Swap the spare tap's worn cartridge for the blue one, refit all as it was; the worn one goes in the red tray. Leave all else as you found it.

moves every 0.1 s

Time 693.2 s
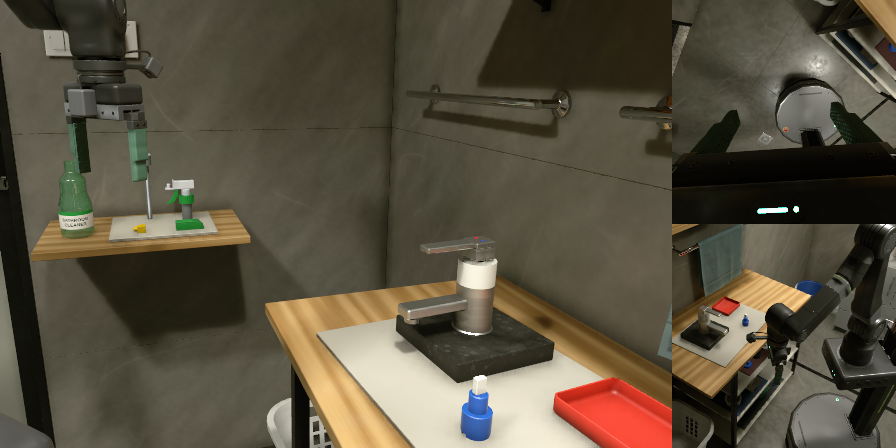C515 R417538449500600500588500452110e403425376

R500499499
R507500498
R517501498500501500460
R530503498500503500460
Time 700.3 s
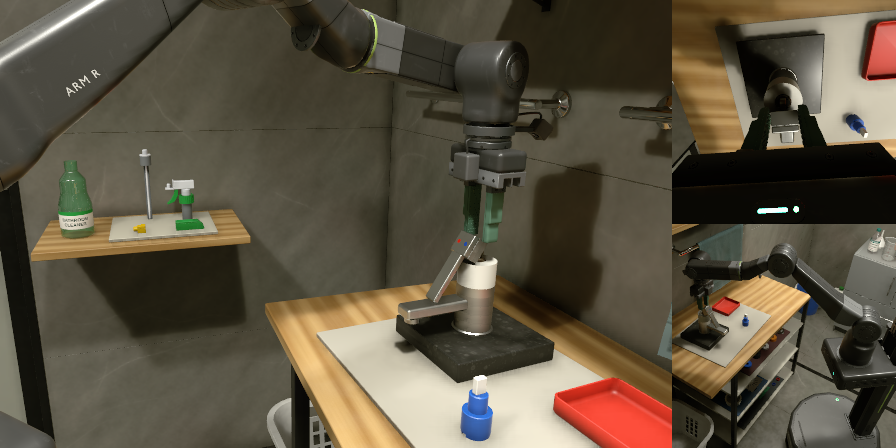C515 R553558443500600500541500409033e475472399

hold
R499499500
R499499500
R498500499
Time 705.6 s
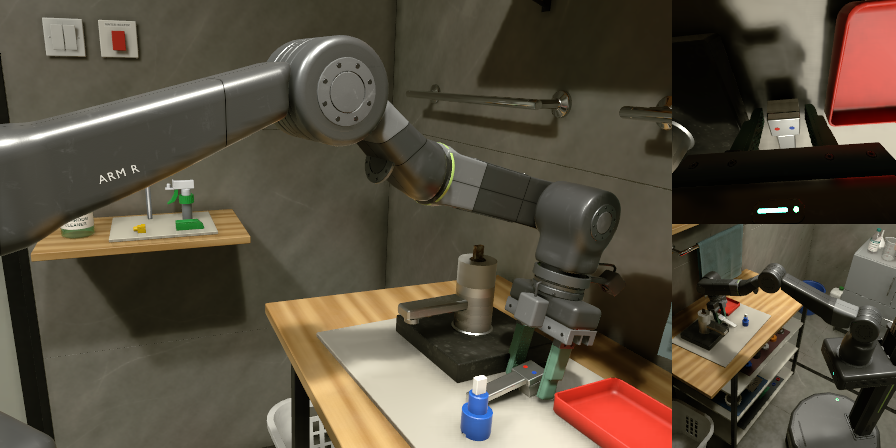C515 R565600412480598492540500408049e496504390

hold
hold
hold
R499489499
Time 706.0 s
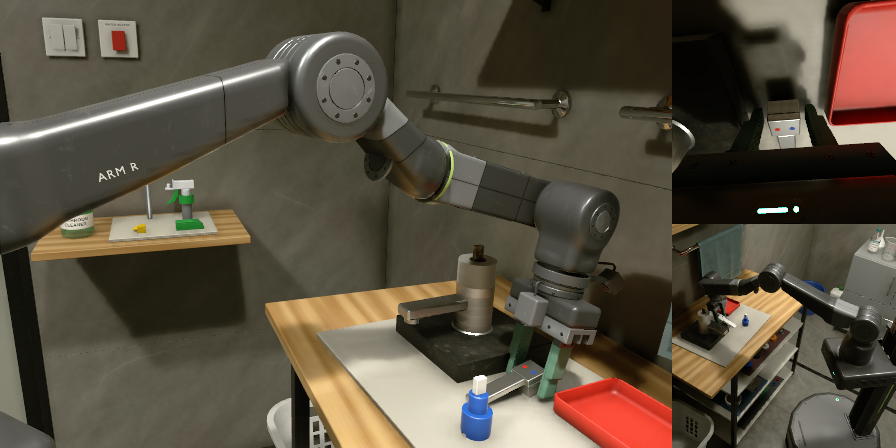C515 R565600413481598492540500408049e496503390

R499477499
R498465500
R497457502500500499522
R497452507501500497500
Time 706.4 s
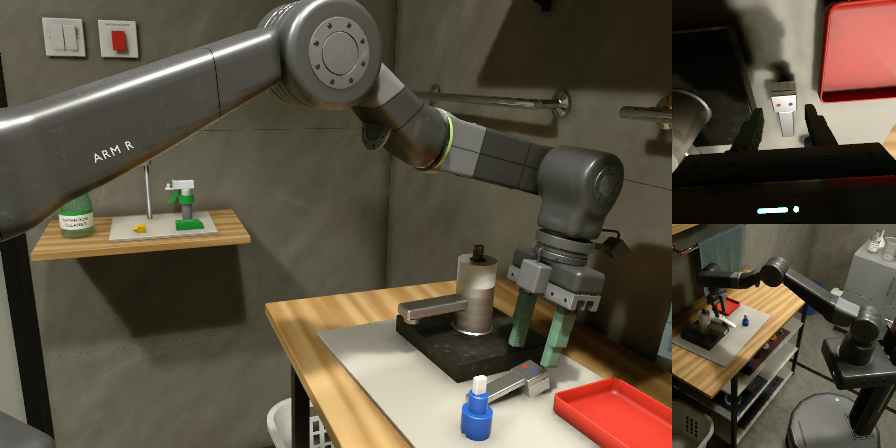C515 R564586413482598492540500408049e493494389

R495452512502500496500
R492454518502500495500
R489456524502500495500
R486461530502500495500
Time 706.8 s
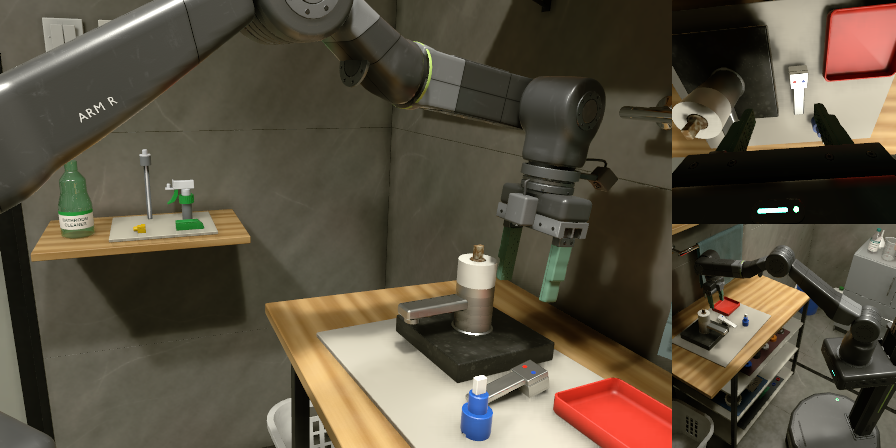C515 R562566421489599495540500408071e486479390

R484467535502500494500
R483476538503500494500
R483484539503500495500
R486496531502500496500
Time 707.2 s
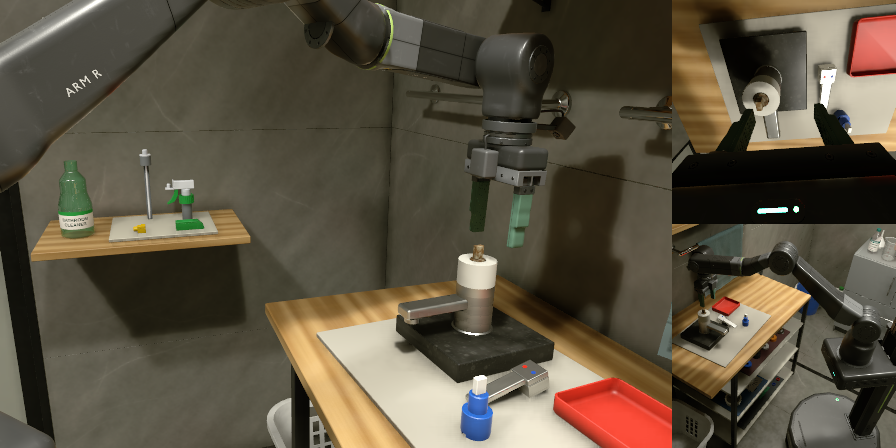C515 R555555437497600499540500408071e477472396

R490505520501500497500
R495506509
hold
R499499500
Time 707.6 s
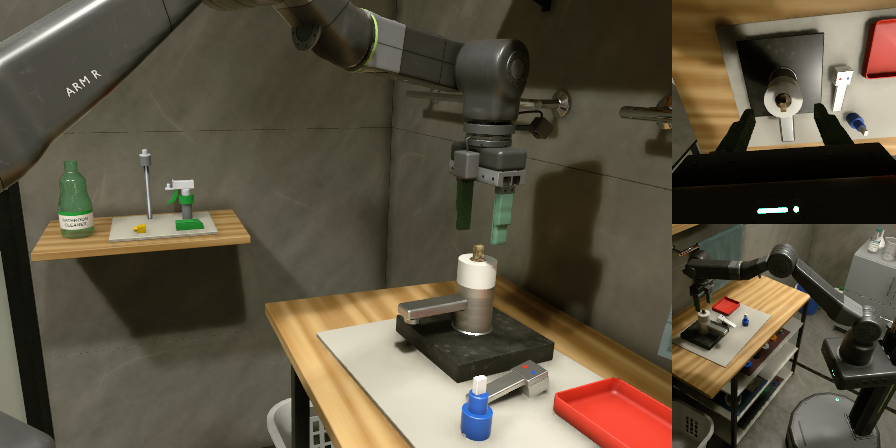C515 R553557443500600500540500408071e475472399

hold
R499500500
R499506499
R498513499
R498519499
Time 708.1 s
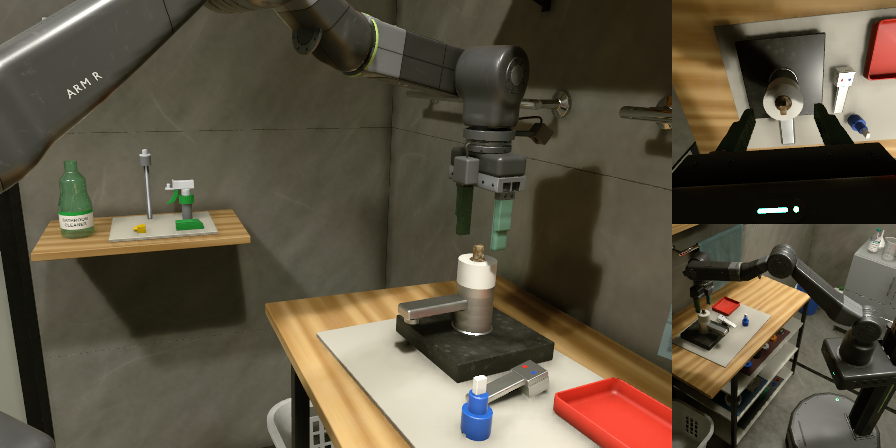C515 R553560443500600500540500408071e476473399

R498521500
R499521500
R499518500
R499515499
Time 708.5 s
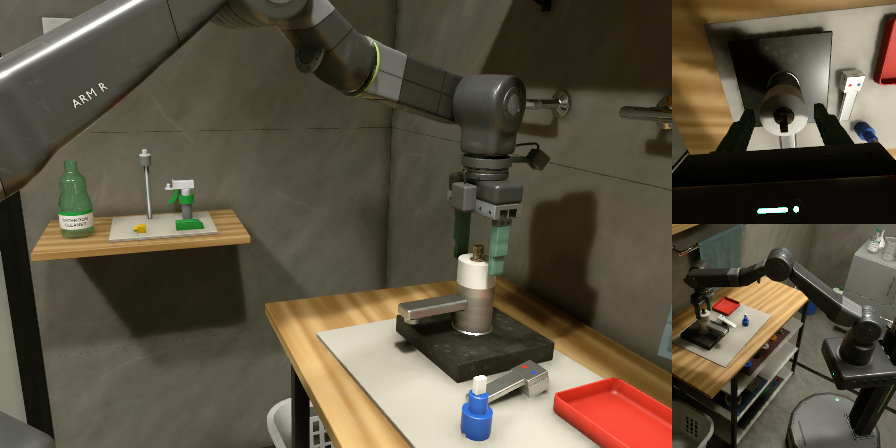C515 R553570443500600500540500408071e477477400

R499511499
R499507500
R498504500
hold
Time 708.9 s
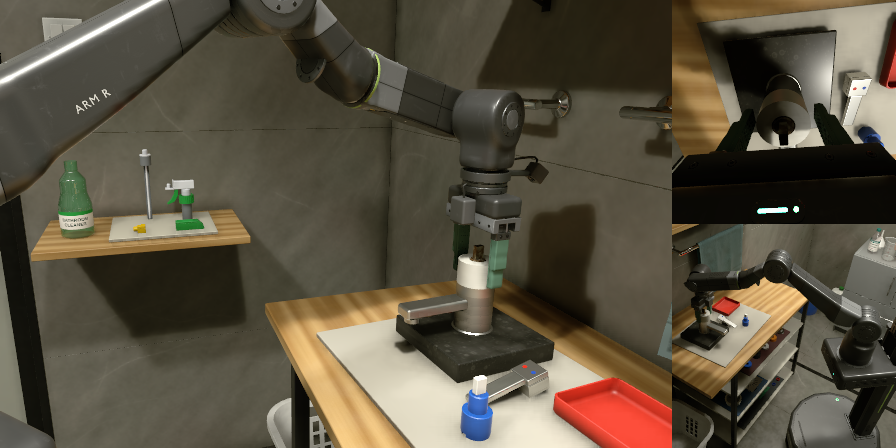C515 R553574443500600500540500408071e478479401

R499500499
R499499499500500499460
R499499499500500499460
R498499500501500500460
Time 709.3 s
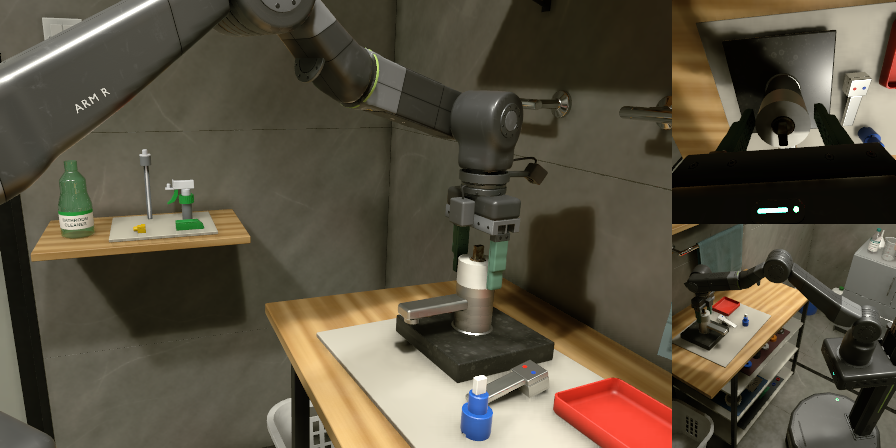C515 R552574443500600500540500408060e478478401

R499499500
R499499499500500500460
R499499499500500500490
R499499499500500500490
R499499499500500500490
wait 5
R499494499
R499490499
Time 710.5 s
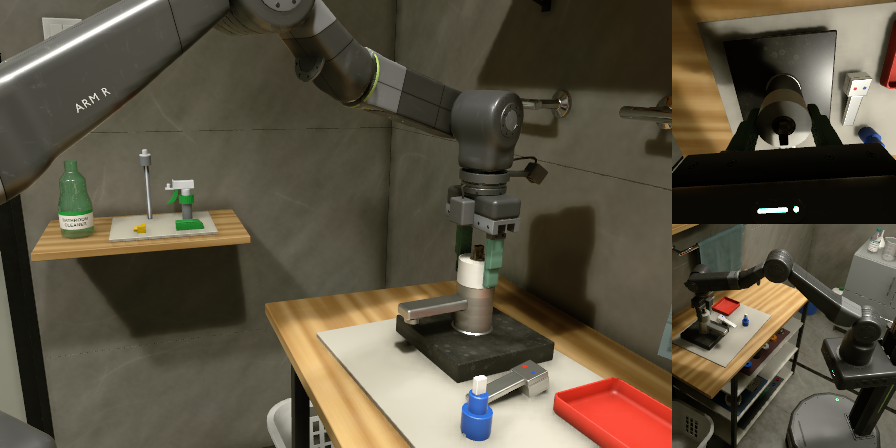C515 R552573443500600500540500408055e478478401

R499485499
R499484500
R499478500
R498473500
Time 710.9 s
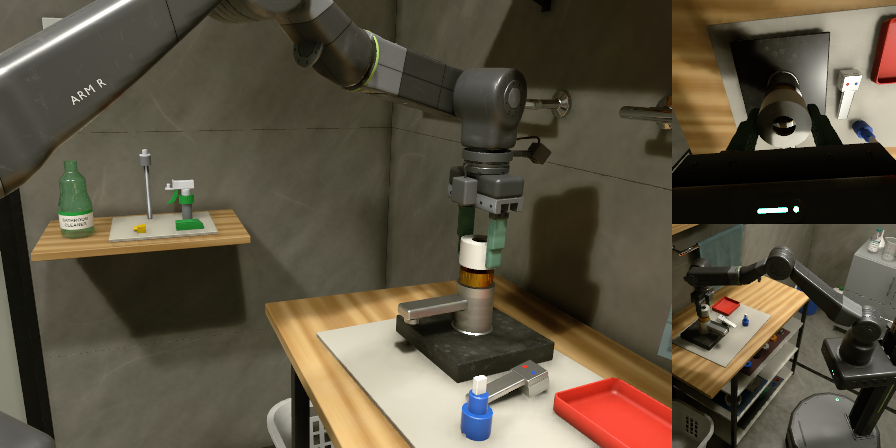C515 R553566443500600500540500408055e477475400

R498472500
R499475500
R499485500
hold
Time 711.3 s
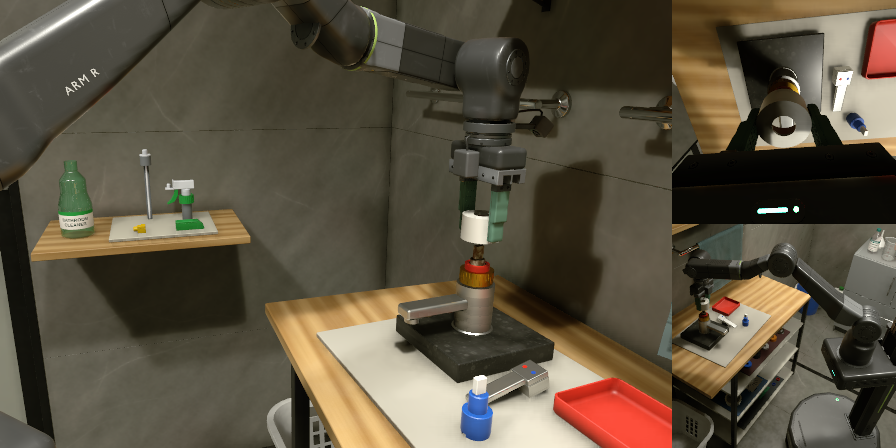C515 R553557443500600500540500408055e475472398

hold
hold
R495494494
R491492487
R484500476
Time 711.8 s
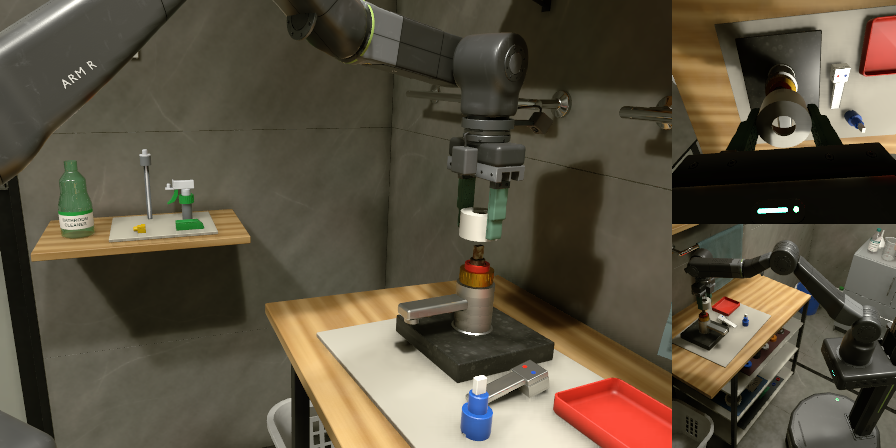C515 R551555440500600500540500408055e474468397

R479514468
R477524465
R477530465
R479534467
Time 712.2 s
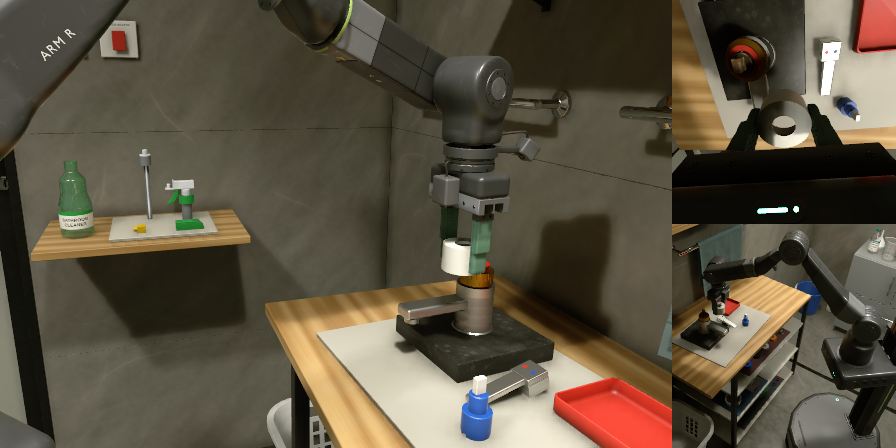C515 R542565426500600500540500408055e470458390

R480536469
R481538472
R483540475
R487542480
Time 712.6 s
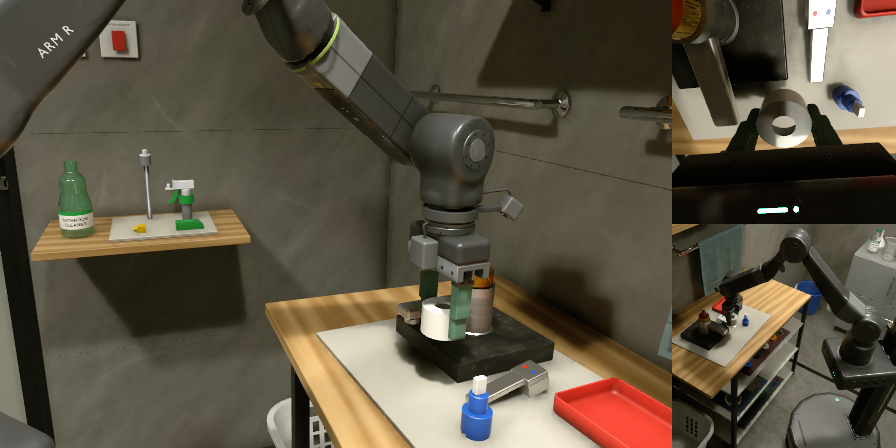C515 R534582413500600500540500408055e472459388

R490540485
R493532492
R496523496
R499515499
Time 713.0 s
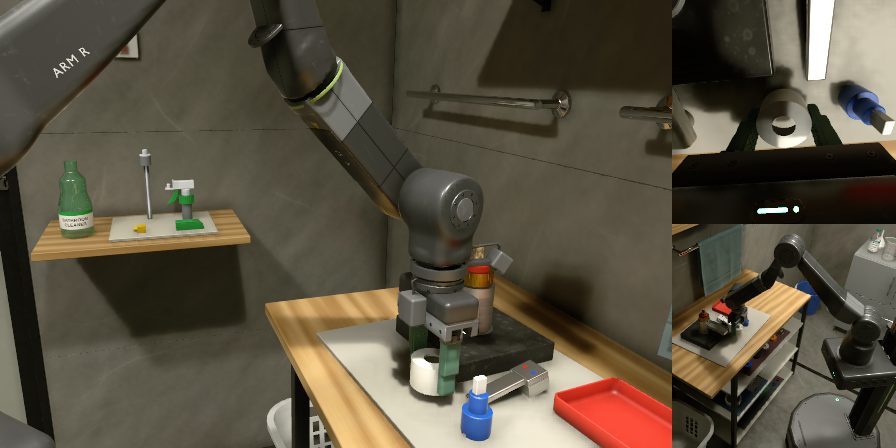C515 R531597409500600500540500408055e477466390

R499509500500500499516
R499504500
hold
hold
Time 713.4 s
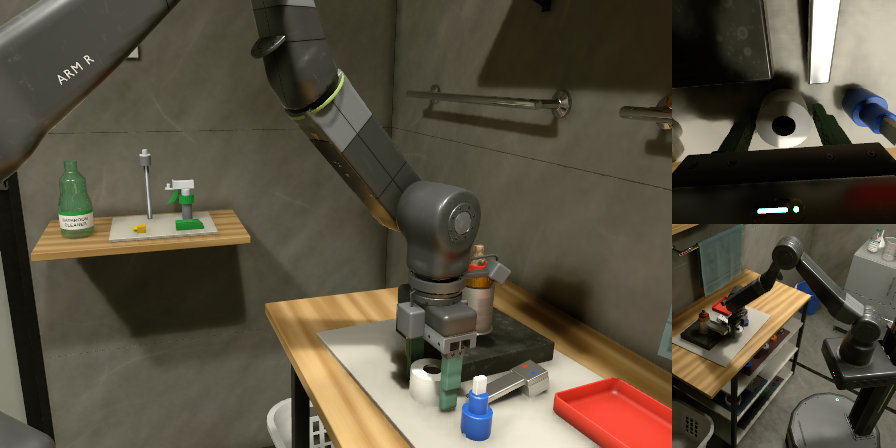C515 R532600409501600500540500408068e478467391

hold
hold
R499488500
R499477500
R500466501
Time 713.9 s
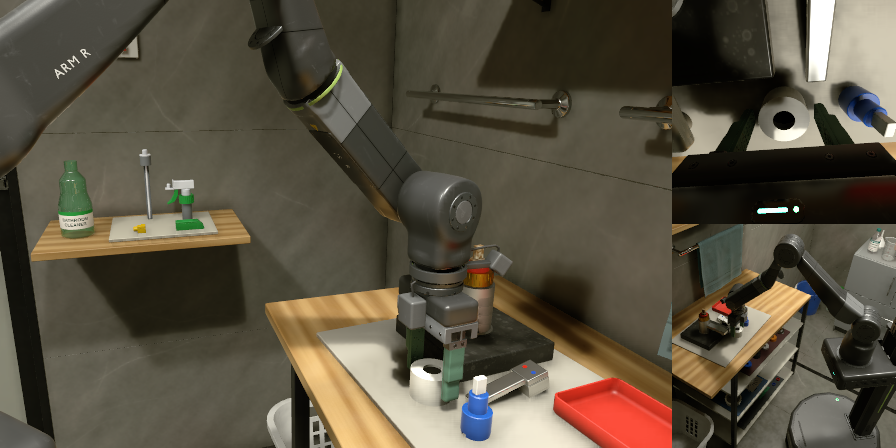C515 R532597409501600500540500408071e476464390

R501459504500500500480
R506456512
R512457520
R516461527
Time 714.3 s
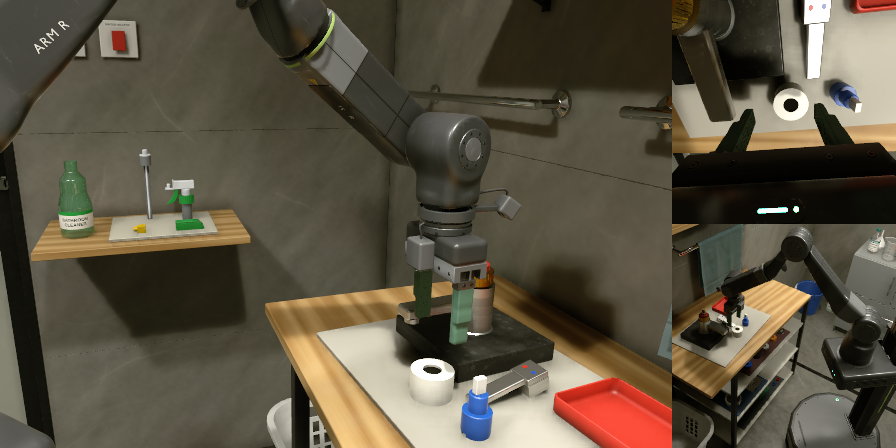C515 R534580413501600500540500408071e470457387

R518466531
R520470534
R521472535
R522474536
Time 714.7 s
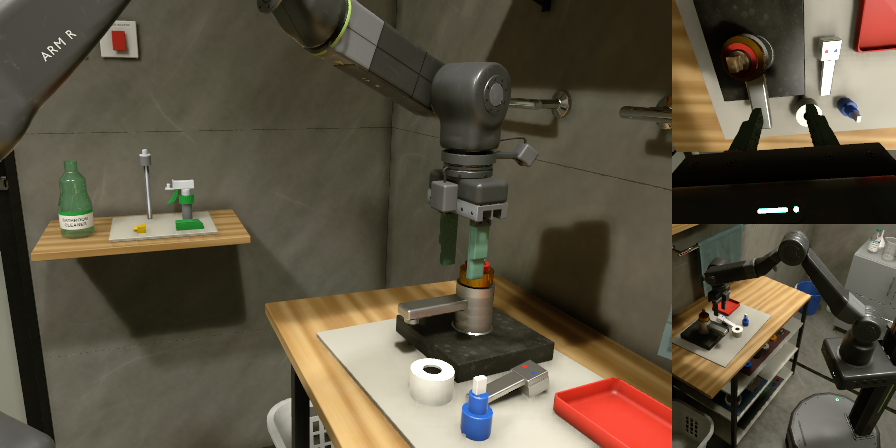C515 R544564429501600500540500408051e471460392

R521478535
R517486529
R512493521
R506497511
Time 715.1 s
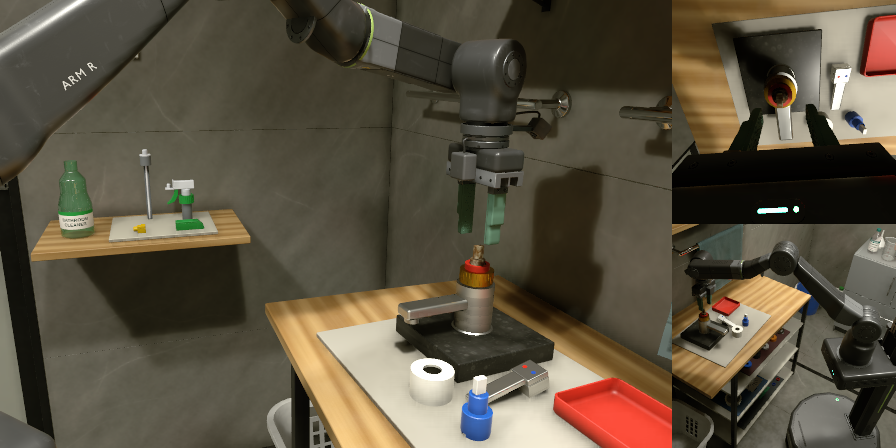C515 R552557442500600500540500408051e474471398

hold
hold
hold
hold
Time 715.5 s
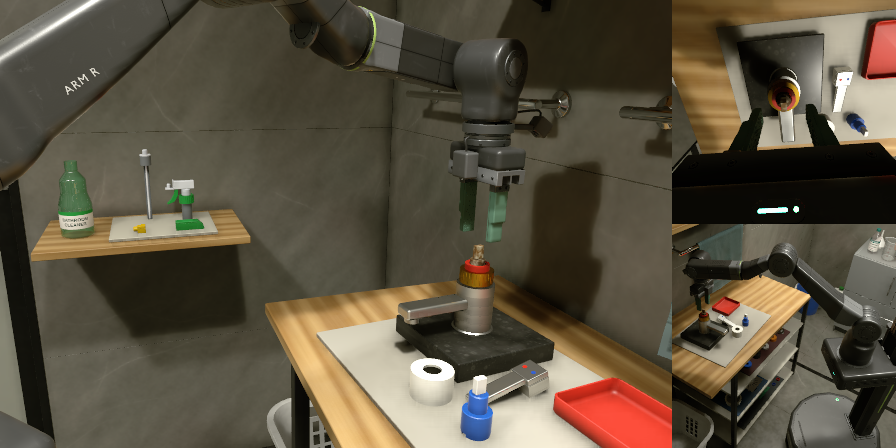C515 R553557443501600500540500408051e475471399

R499499499500500501500
hold
hold
R499499500
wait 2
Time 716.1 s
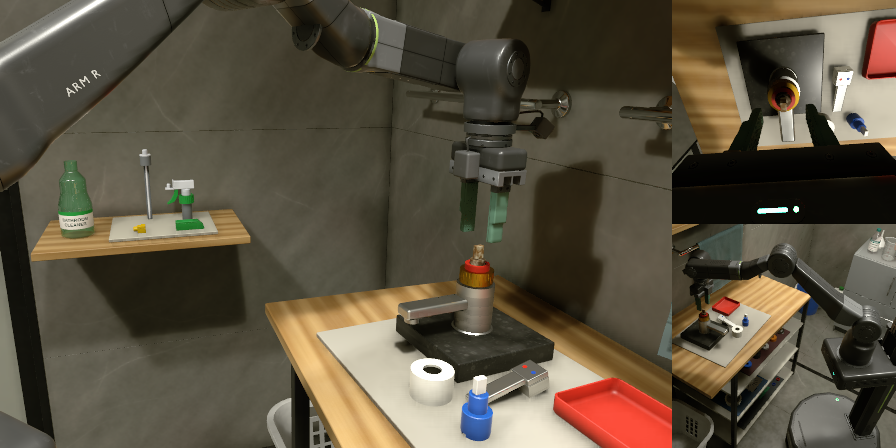C515 R553557443500600500540500408051e475472399

R499506499
R499514499
R499519500
R499519500
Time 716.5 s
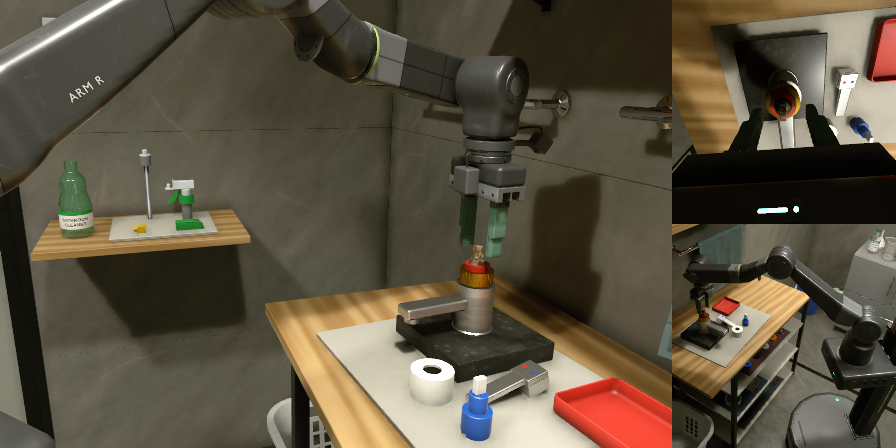C515 R553564443500600500540500408051e476474399

R498516500
R498512499
R499508499
R499504500
